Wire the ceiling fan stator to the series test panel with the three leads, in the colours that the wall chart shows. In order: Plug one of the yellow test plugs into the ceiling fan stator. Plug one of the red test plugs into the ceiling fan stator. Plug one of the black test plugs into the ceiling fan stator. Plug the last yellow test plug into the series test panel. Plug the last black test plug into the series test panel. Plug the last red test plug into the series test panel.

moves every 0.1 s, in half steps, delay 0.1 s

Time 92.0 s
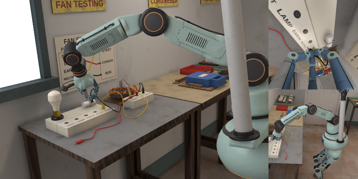C516 R445597565512585552500448585001t500494642i509502644m490502644e518513521

R502520517533488510500
R502522517532488511500
R500524513527488511500
R500524507518492509500
R502522504511496506500
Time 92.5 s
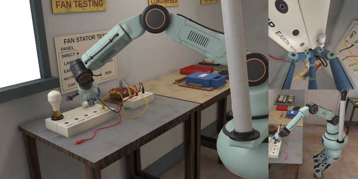C516 R445603569498569572497428569001t500494642i509502644m490502644e518512518

R500514503506498502500
R500508503
hold
hold
hold
R505502496499504504500
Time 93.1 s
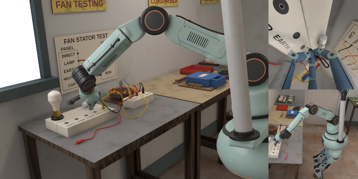C516 R445605570497567574498426567001t500494642i509502644m490502644e517513518

R509504492497508508500m523493485
R510506490497506508500
R509508492498504506500
R506508495499504502500
R501506498
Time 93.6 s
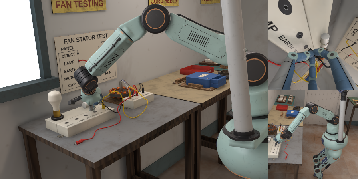C516 R447607568497568573505427568001t500495642i509502644m490502644e518511517

R500508500
R500510500
R500510500
R500510500
R502510501m522492485
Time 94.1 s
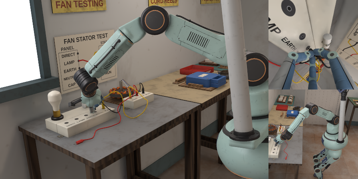C516 R447608567497568573505427568000t500495641i509502644m490503644e517513517

hold
hold
Ri478490484
Rt500512492i474488480m526489481
R499504502t500519486i467484469m533485471
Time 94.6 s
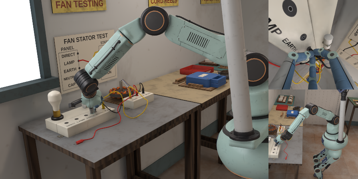C516 R447609568497568573505427568000t500495641i509502644m490503644e517513517

R499508502t500520485i466483468m534485470
R500512500m533483469
R502514501
R502518501
R500518503
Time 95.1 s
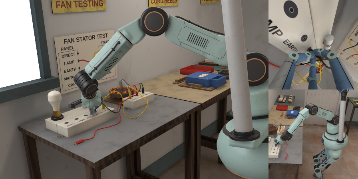C516 R447610567497568573505427568000t500498640i509502644m490504644e517514517

R500516503
hold
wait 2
R500506503t500514490i468485472m531484473
R500504503t500503498i482493487m518492488
R500500503t500488505i501503500m500502500
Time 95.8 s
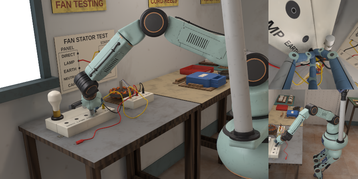C516 R447611567497568573505427568000t500497640i509502644m490503644e516514517

Rt500483507i508508503m492506503
R500500503t500486505i509509503m491508503
R500496503497500500500i509509503m492508503
R500492503488500499500t500496501i504504501m497503501
R499486504478500499500t500497501i500501500
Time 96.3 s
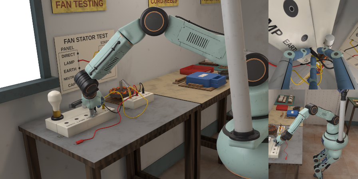C516 R447610568498571570505430571026t500481646i519511647m482511647e517513518

R499480504473500499500i498499500m501499500
R499480504468502499500t500500501
R500482507466502499500t500501500
R501486508467502500500
R500488510467502500500
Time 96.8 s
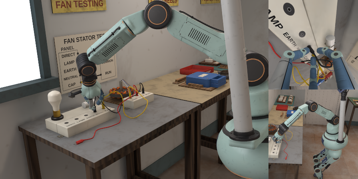C516 R447606569499588547506453588024t500480647i517510647m483510647e522507525

R500490510466500499500
R501492508466500499500
R501494508467502500500
R500496507467502500500
R500498507468502499500
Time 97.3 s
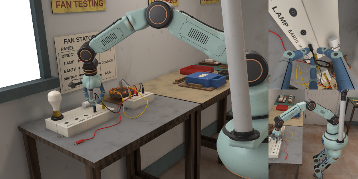C516 R447604570499599517507483598024t500480647i517510647m483510647e524509533

R501500506471500498500
R500500503476500499500
hold
R500502500
hold
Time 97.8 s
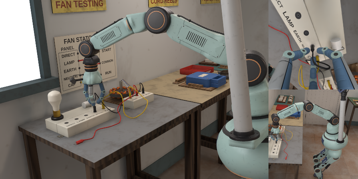C516 R447604570500600501507499600024t500480647i517510647m483510647e523513538

hold
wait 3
R503500500
hold
hold
hold
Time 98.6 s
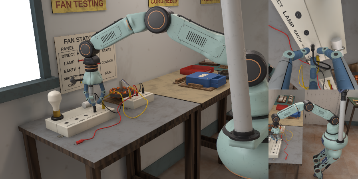C516 R448604570500600501507499600024t500480647i517510647m483510647e524513538

R500510497t500505500i495497500m505497500
R499516494
R498512496t500505500i495496500m505497500
Rt500505500i495496500m505497500
Rt500505500i495497500m505497500
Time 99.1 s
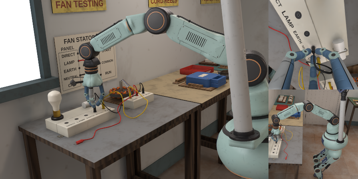C516 R447606569500600501507499600011t500487647i511506647m488507647e523514538

Rt500505500i494497500m505497500
Rt500505500i494497499m506497499
R500502500t500501499i497498498m502499499
R501508498t500515492i480489487m519489488
R501514498t500527482i467481471m532482472
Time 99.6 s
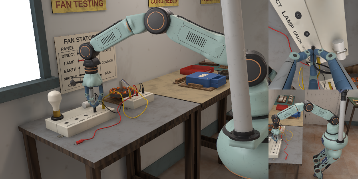C516 R447606569500600501507499600002t500491647i508504647m493504647e523514538

R500520500498500499500t500533475i460477459m539478460
R500524500t500533474i459477457m539477458
R501532498
R501538498m539478459
R501538496i460478458
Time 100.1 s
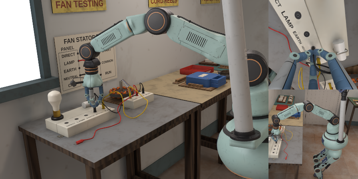C516 R447607569499600501507499600000t500493646i507504646m493504646e523514538

hold
R502540494
R500540493
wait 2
R501526496t500528479i463479464m536480465
R501512498t500513490i479489483m519489484
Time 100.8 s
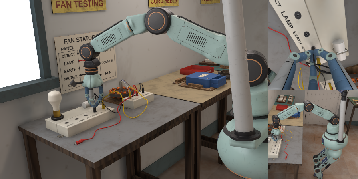C516 R447607569499600501507499600000t500493646i508504646m493504646e523514538

R501506498t500493499i502502497m497502497
R501504498t500485501i511507500m488507500
R500498500t500484502i513508501m486508502
R500492503t500490502i511507502m488507503
R500486503t500498500i504503501m496503501
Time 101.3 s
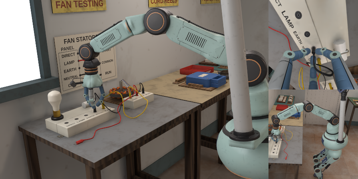C516 R448607569500600500507500600026t500478646i518510646m482510646e523514538

R500482500t500501500
R500486500i499499500m501499500
Rm501499500
R500500500
hold
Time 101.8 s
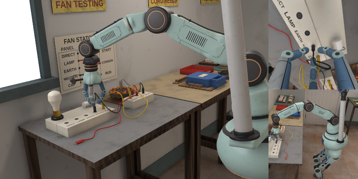C516 R448604569500600500507500600029t500478647i519511647m481511647e523513538

R501498498
R500484497
R500468493499500502500
R502458484493502502500
R503458472486502505500
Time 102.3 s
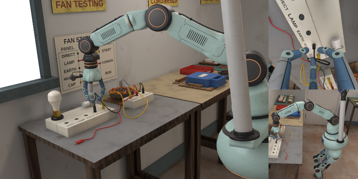C516 R448597567499600498508502600028t500478647i519511647m481511647e525510537

R505472464478506506500
R505484456471508508500
R505494454470510510500
R506500452470512510500
R506508449470514510500
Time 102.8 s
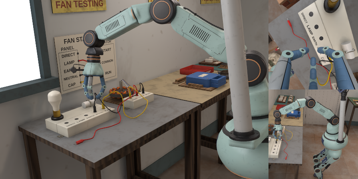C516 R449593555490596474514527595028t500478647i519511647m481511647e530503538

R505512451470518510500
R505514451471520508500
R505516451473520509500
R506520449476522509500
R506522449477524508500
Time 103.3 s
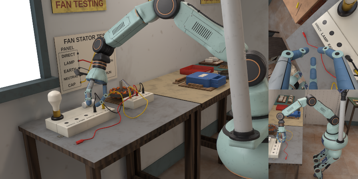C516 R450597540474585454528552581028t500478647i519511647m481511647e533499538

R503524450478526506500
R502526451479526504500
R499530452480528503500
R498532453483528502500
R496532462489522502500
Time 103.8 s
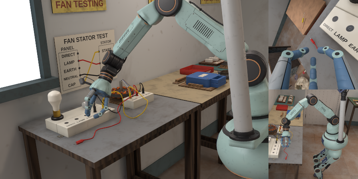C516 R449604526458574448544567560028t500478647i519511647m481511647e534498535

R495528474493514500500
R497516488496508499500
hold
R500500500
hold
R497502498
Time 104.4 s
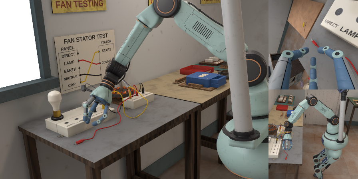C516 R448608523455573448548569554028t500478647i519511647m481511647e532499535

R488504489
R478510479500502500500
R472522471500506500500
R470530467500506500500
R473536472500506500500
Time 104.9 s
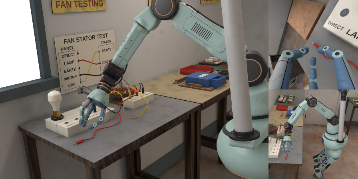C516 R443612518454573450550569553028t500478647i519511647m481511647e528503532

R480542480500508500500
R486538485
R492532491
R497526498500500503500
R498518499
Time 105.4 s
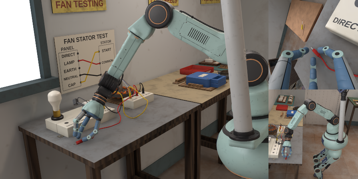C516 R439622513452573451552569551028t500478647i519511647m481511647e523510531

R500510500500500500500
hold
Ri500502501m500503501
Ri500503501
Rt500506500i495500501m505500501
R501506498i496500500m504500500
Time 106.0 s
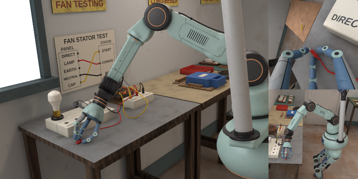C516 R439623513451573451551569551025t500479647i518509646m482508646e522510531

R501508498t500506498i492497497m508497497
R501508498t500513494i483492491m517492491
Rt500519490i476488485m524488485
R500502500t500516491i478490486m522490486
R500502500t500511494
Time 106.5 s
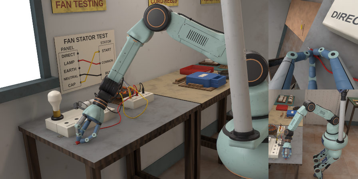C516 R439624513451572451551569551002t500493642i510502643m490502643e522511531

Rt500510495i479492487
Rm521492486
hold
R500500500i479493486
R502486501
R502468504t500510494
R502460511501492498500
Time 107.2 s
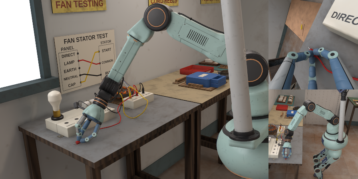C516 R439622513451572451551569551001t500494642i510502643m490502643e523508531

R502462517504482495500
R502468524509474492500
R502472524510470490500
R502476524512468487500
R500480523514468485500
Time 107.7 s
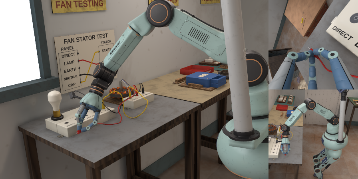C516 R440613519467578447543562565001t500494642i510502643m490502643e524508532

R498482523515468486500
R498484523520470487500
R498484523522472487500
R496484522524474485500
R493488522525474486500
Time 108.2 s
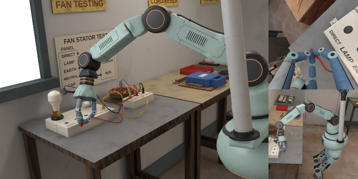C516 R441608526495591459527541587001t500494642i509502643m490502643e520514531

R492488521527476488500
R492488521528478489500
R491490518530478490500i479493486
R490490517532480491500
R488492519533482493500
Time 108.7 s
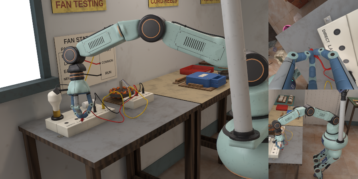C516 R439605532510598482511517598001t500494642i509502643m490502643e514522525

R488492519534484495500
R488494519535486497500
R488494519536486499500
R487496518537486501500
R488496516538488503500
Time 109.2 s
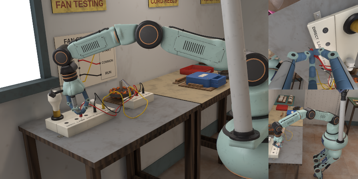C516 R436603539513598516497484599001t500494642i509502643m490502643e512525517

R488496516536488505500
R486496515538488506500
R485498516537490508500
R486500515534490511500
R489502514536490512500
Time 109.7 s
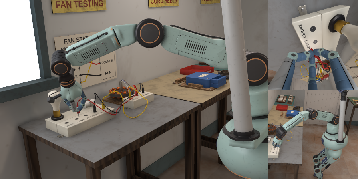C516 R432602545505587550489451587001t500494642i509502643m490502643e512522511

R489504512535492514500
R489506512532492514500t500509494
R493510510524494511500
R495510506517496508500m522493485
R496508505509498504500
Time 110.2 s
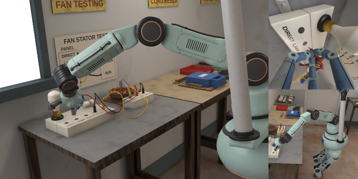C516 R429603548492569571491428569001t500494642i509502643m490502643e512522507

hold
R502502501502500501500
hold
R500500500
hold
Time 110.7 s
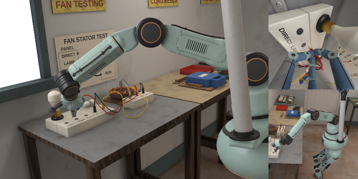C516 R429604549490567574492426566001t500494642i509502643m490502643e512522507

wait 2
R502504497497498498500
R505508494494496495500
R505510494
R502510497497498498500
R501510498
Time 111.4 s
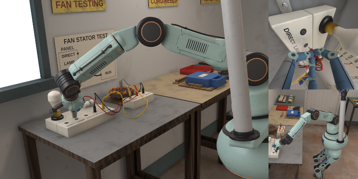C516 R429606548490570571488428569001t500494642i509502643m490502643e512522507

R501508498
R500508500
R500510500
R500510500
R500510500i479493486
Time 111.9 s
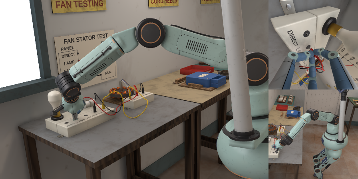C516 R430608548490570571488428569001t500495641i509502643m490502643e511523507

hold
hold
hold
R500508500t500516488i470488475m530487474
R500510500t500519486i467486471m533485470
R502514501i467485470
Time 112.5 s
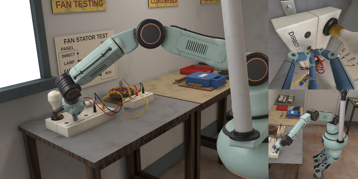C516 R430609547490570571488428569000t500496640i509503643m490503643e511523507

R500516503i468484470m533484470
R500514503
R500518503
hold
hold
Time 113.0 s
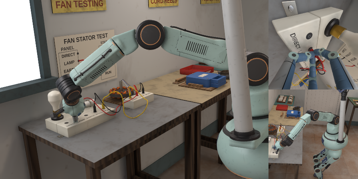C516 R430611547490569571488428568000t500498639i509504644m490503644e511524507

hold
hold
hold
hold
R499506502t500513490i468484471m533484470
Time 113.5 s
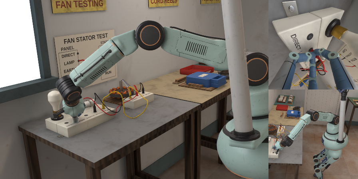C516 R430611547490569571488428568000t500499638i509504644m490503644e511524507

R499504502t500506496i477488481m524489481
R499502502t500491504i494499496m507499496
R500500503t500482508i507506502m494507502
R500498500t500483507i509508503m492508503
R500498500498500499500i509508504m491509504
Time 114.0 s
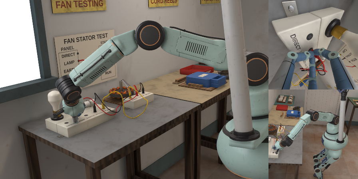C516 R430611548490570571488428569010t500487644i512505644m488505644e511524507

R500490503490492497500i505504502
R500484503480486493500i501501501m499501501
R501482506476482489500t500498501i499499500m501499500
R501482506473480489500
R500482507470480490500m501499499
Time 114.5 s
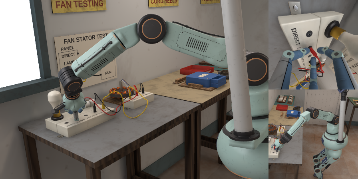C516 R430608548487580558476440577025t500480647i518510647m482511647e515516512

R500484507471478488500t500501500
R498486509471478488500
R500488507471480488500
R500490507471480488500
R500494510471478488500
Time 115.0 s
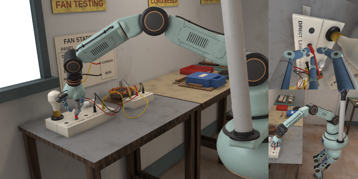C516 R429604549488594532455466583023t500480647i517510647m483510646e517514520

R498496509471478488500
R500498507473480489500
R499500504474482491500
R500500503479484492500
R500500503488490496500m499501501
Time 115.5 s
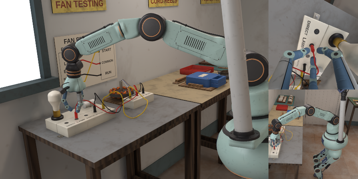C516 R429604550494600505438492578023t500481647i517510647m483509646e515522527

R499500502496498499500
R500502500
hold
hold
Rm501500500
